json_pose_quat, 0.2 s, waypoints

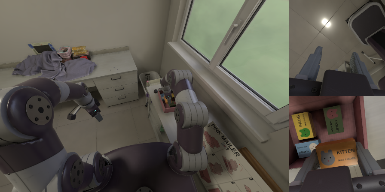R 522 -293 118, 0 -26 -97, -100 -3 0, 73. L 338 226 294, 0 1 -100, -77 -64 0, 60. Base. Camera 17 -11 840, 61 -9 -78, -14 -99 0
{"right": {"position": [0.522, -0.293, 0.118], "rotation": [0.093, 0.711, -0.690, 0.094], "gripper": 0.073}, "left": {"position": [0.338, 0.226, 0.294], "rotation": [0.003, -0.906, 0.423, 0.001], "gripper": 0.060}, "base": [0.000, 0.000, 0.000]}

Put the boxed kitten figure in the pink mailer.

{"right": {"position": [0.522, -0.293, 0.111], "gripper": 0.071}}
